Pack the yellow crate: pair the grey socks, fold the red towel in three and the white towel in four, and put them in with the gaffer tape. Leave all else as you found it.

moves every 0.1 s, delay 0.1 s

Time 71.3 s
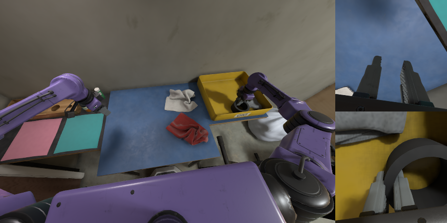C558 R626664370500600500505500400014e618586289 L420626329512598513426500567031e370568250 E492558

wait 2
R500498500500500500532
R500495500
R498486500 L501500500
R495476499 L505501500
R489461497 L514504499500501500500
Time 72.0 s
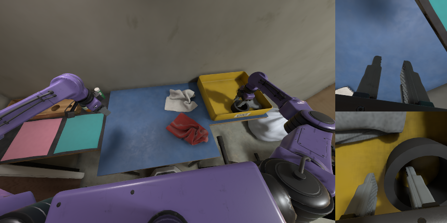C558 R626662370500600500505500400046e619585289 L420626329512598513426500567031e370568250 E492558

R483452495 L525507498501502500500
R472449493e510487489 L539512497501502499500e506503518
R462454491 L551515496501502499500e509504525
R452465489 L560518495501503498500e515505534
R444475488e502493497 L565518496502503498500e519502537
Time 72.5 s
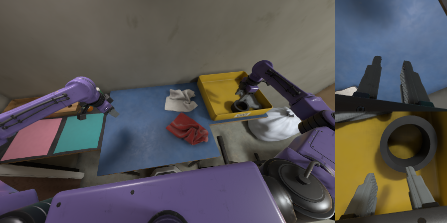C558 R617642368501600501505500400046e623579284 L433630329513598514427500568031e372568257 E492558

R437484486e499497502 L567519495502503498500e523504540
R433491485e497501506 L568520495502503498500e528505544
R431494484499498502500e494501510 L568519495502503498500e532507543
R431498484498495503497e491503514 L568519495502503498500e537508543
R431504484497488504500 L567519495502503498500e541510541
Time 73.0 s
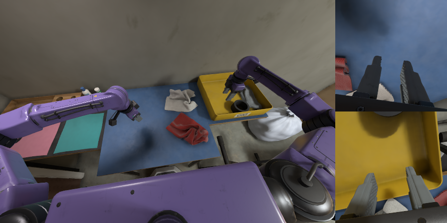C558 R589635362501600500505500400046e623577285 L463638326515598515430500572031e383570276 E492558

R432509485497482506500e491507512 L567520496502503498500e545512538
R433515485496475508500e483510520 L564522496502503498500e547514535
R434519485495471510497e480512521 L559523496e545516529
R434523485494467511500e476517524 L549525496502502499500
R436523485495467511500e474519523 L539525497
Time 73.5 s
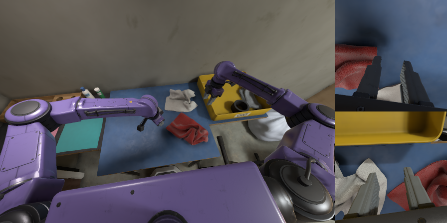C558 R559639355492600494535497406040e616581293 L492648324518597516434500575031e404575293 E492558

R439525486496471510500e472522521 L526521499501501499500
R444527487497476508500 L516516499
R454527489498483506500 L508509500
R464526491499489504500 L503504500
R476520495
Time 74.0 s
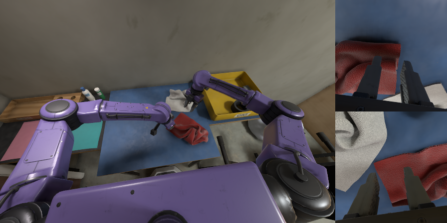C558 R533651349484597482571499430040e604590303 L504657323519597517434500576031e415581297 E492558

R485514497
R493508498
hold
hold
hold
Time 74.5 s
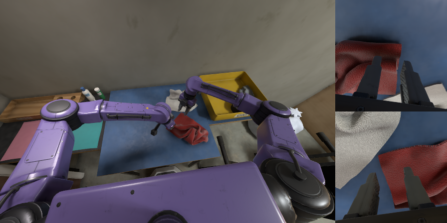C558 R526657347483597481574500432040e599593305 L504657323519597517434500576031e415581297 E492558

R502508500 L501508499
R502516500e499510497 L502517498
R503522500 L502523498
R501521500 L501522499
R501517500 L500516499
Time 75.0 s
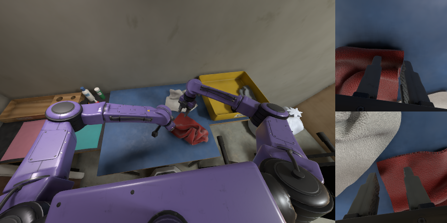C558 R526662347483597481574500432040e599595304 L505663323519597517434500575031e416584297 E492558

R500512499 L500511499
R500506500
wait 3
L500503500
R500502500
R500503500
hold
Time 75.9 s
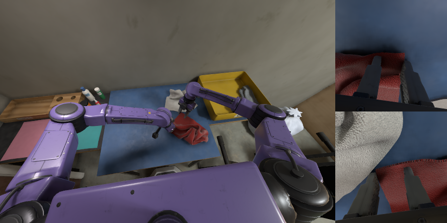C558 R526666347483597481574500432040e598597304 L505666323519597517434500576031e417586297 E492558

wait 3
R500503501
R500503500500500500495 L499503501500500500495
R501503500
R501503500500500500495 L499503501500500500495
hold
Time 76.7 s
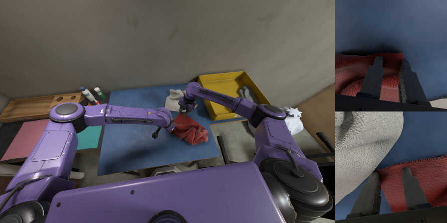C558 R527667347483597481574500432031e598597304 L505666323520596518435499576022e417586298 E492558

R500504500499500500495 L500504501499500500495
L499504501
R500504500499500500495 L499503501500500500495
L500503501
R500503501500500500495 L500503501500500500496
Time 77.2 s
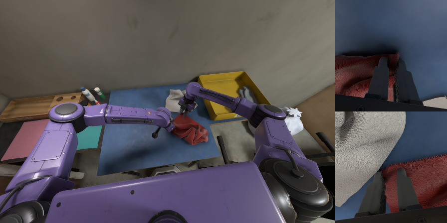C558 R527667347483597481574500432021e598597304 L505666323520596517435500576014e416586298 E492558

hold
R500503501500500500495 L500503500499499500497
hold
R500503501499500500497 L500503500500500501497
hold
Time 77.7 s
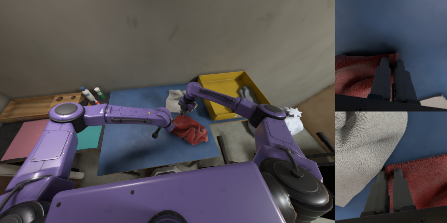C558 R527666347483597481574500432009e598597304 L505666323520596517434500575009e417586297 E492558

R500503500500500500497
hold
R500504500500500500497
hold
hold
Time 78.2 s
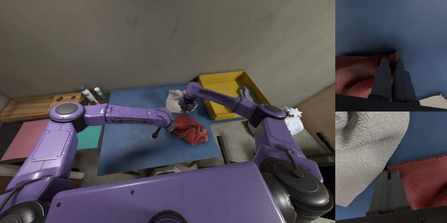C558 R526667347483597481574500432003e598597304 L505666323519597518435499576009e417585298 E492558

R500500500 L500499501
R500495500 L499494501
R498485500500501500506 L496485501
R495474499500502500500 L490474501500501500500e488485498
R489462498501505500506 L481463500499502501500e479478495
R484454498501507500500 L472455501499504502500e472475491
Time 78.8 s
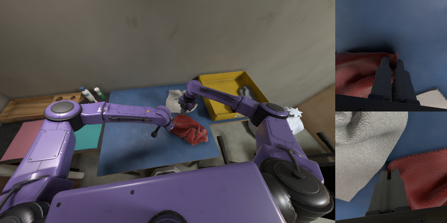C558 R526662347483597481573500432004e599595304 L504661323519597517435499576009e415582297 E492558

R479449498502510499500e497481508 L462450502499505502500
R475447499502511499500e493481510 L456448502499506503500
R473446499503512499500 L453447503499507503500
R473446500503512500500 L453446505500507503500
R474446504503513500500 L454447511501508503500e468474473
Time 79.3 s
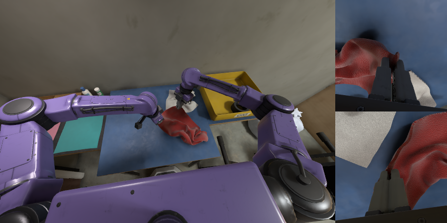C558 R517640346481597487562502422004e598586308 L487639324518597515441498581008e399570290 E492558

R473447508503513501500 L456447517501508503500e475480476
R474448515503512501500 L459448525502509503500e480484479
R474449519504512502500 L461448531503509503500e485486483
R475450522505512502500 L462449534504510503500
R475450523505512502500e474475509 L462449536504510502500
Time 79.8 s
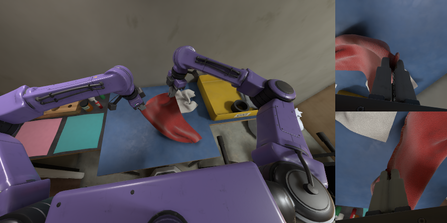C558 R505616351479598496546507411004e590573314 L468616332516597516452493587008e388561279 E492558

R475450523505512502500e472476508 L463449536505510502500
R474449523505512502500 L463450536505510502500
R474449524506512502500 L464450537505510503500
R475450526507512503500 L464450538505509503500e507488503
R478452530508511504500 L468452541506508503500e512490509
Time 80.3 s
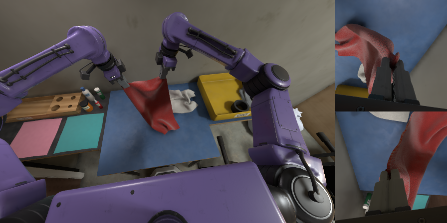C558 R493593361476597508528514405004e577561317 L451593348516597520466486593008e386555276 E492558

R480455535510510505500 L472454545508507502500e516492513
R483457541513509505500 L478457551509505502500
R485460546516508506500e472488498 L481460554510503502500
R488463546516507506500e473490498 L485464553510502503500
R490469541514506505500 L489469546510502502500
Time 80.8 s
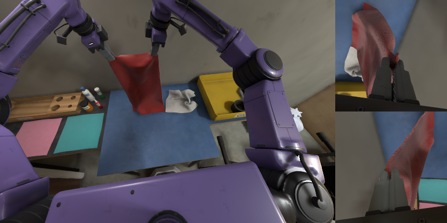C558 R484572378473593526512530406004e562551316 L439572369515594529476475594008e395550283 E492558

R493479526 L493479531
R496490509503502500500 L496491512503501501500
R500506489496501498500 L500506491499501501500
R503519475491500496500 L503519476496502500500
R505531466489499496500 L505530466494501499500e471514486
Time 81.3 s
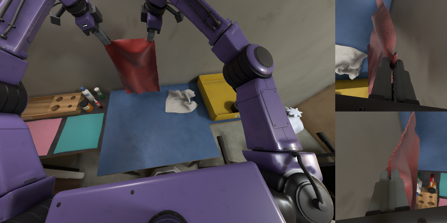C558 R481564387472589537506540408004e554548315 L435564380515592535479468592008e404547288 E492558

R506537463488498496500 L505537463493501499500e470517484
R507543461488498497500e525519505 L506542461492502499500e470519482
R507545459489498497500e526520505 L506545459492502499500e472518480
R507549457490498498500e528522503 L507549456492502499500e473519480
R507551455491498498500e528522502 L507551454492501499500e474520477
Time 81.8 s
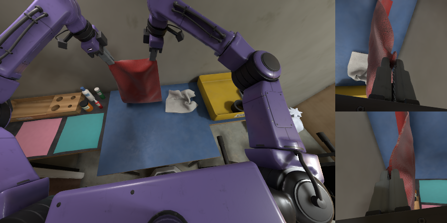C558 R483580371476595522509524403004e565554317 L437580364516595526481477596008e390554280 E492558

R507554453492498498500e527523500 L507554453492501499500e476521478
R507555452492499499500e525524499 L507555452492501499500e477521476
R507556452492499499500e523525498 L507556452493502499500e480521477
R508557452492498499500e521525497 L507556452493502498500e483520478
R508556452493498499500e518525497 L507556452493502498500e485520478
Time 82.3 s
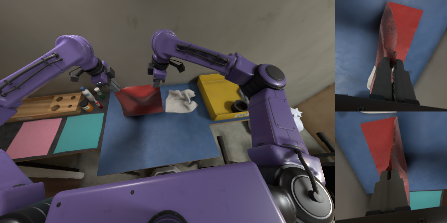C558 R486604350477597511511513402004e577565317 L440604344518597516483487598008e379563270 E492558

R507556452493498499500e516526496 L507555452493501499500e487519479
R507555452493499499500e513527496 L507555451493501500500e488517481
R507554451493499499500e511527495 L508554451493501500500e490518482
R508553450494499499500e511527494 L508552450493502501500
R508551449495498499500e509525494 L508550449494501502500
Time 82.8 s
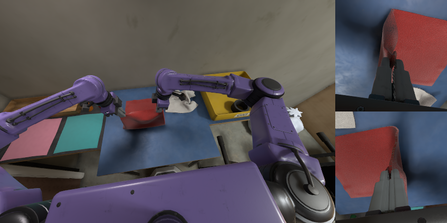C558 R489629329479598500513503401004e584576316 L443629322519598506484497599008e373571260 E492558

R508549448496498499500e508527493 L507549448494501504500
R508547447496499499500 L507547447495501506500
R507543448496499500500 L507543448495501507500
R507538451e503522493 L507538451495501507500
R506530459497499500500e502520494 L507530458495500506500
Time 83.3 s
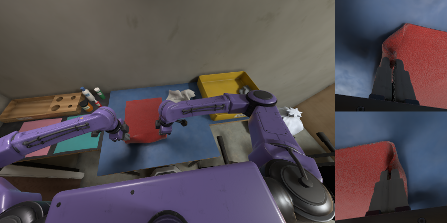C558 R493651305480598493515496401004e587588313 L447651299512599498486504599007e372578255 E492558

R505523467e500517495 L505522467496500506500
R503514477 L503514477497500505500
R502509484499500500500 L502508485
L501504492
hold
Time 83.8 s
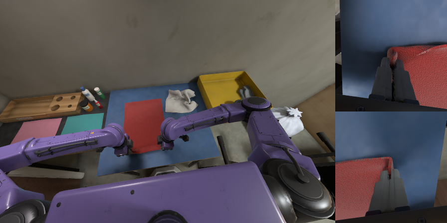C558 R495661291480598491516494401004e587594311 L449661285504600492485508599007e373582257 E492558

L500500499499501500500
hold
hold
R501499499500500500520 L500499500499500501523
R501497497500500500522 L500497498499500503500
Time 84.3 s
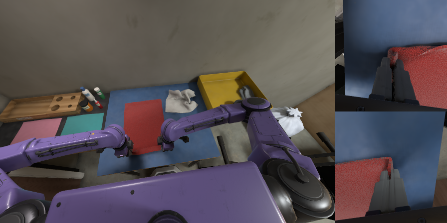C558 R495661291480597490516493401004e587594311 L449661284504600491486509599007e373582257 E492558

R501492493 L501493493496500507500
R502487489500500500515 L502488488495500511510
R504484487501500500500 L499484485495500517500
R505484487502500500500e501494501 L494484484497501522500e522490539
R506488490503500500500 L488488487500501525500e525489540
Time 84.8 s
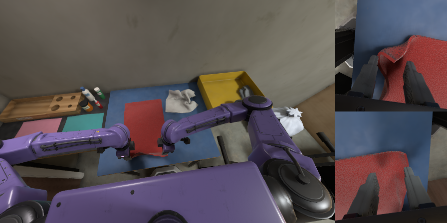C558 R496657287480597491516494401041e588592311 L449657280492599486485512598040e376580264 E492558

R505493495504500500500 L485493490504501524500e524490535
R505498499504500500500 L485498494506501519500
R504501501503500500500 L487501497506501514500
L492502499504501508500
hold
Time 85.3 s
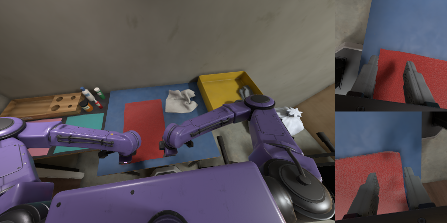C558 R498655285480598496516499401041e589591311 L443655276461592492483502599040e385577278 E492558

hold
hold
R498511499 L500509500
R497521499 L500519499
R497528499 L500526499
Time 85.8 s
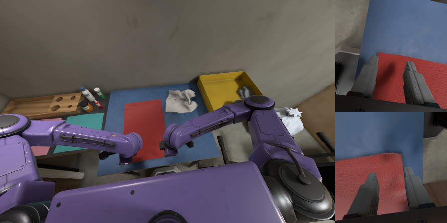C558 R498657285480598496516499401041e589592311 L442657276458590493484500599040e387577280 E492558

R498526499e497517495 L499525500e502517498
R498521499 L500519500e501515498
R499514499 L500513499
R500507499
L500503500
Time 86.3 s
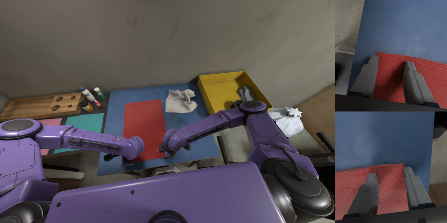C558 R497667285480598496516499401041e587598309 L442666276458590493484500599040e388583280 E492558

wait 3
R500502500
hold
R500502500500500500495 L500502500500500500495
R500502499 L500502501
L500502501499500500495
R500502500499500500495 L500502500
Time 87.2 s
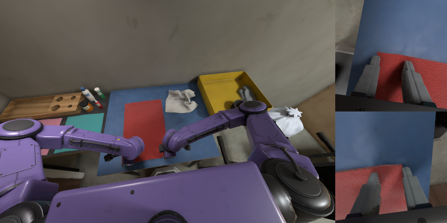C558 R497667285479598497516500401036e587598309 L442666276458590494484500599035e388584280 E492558

L499502500500500500495
R501502500499500500495
L499502500500500500495
R500502500500500500495
L499502499500500500495
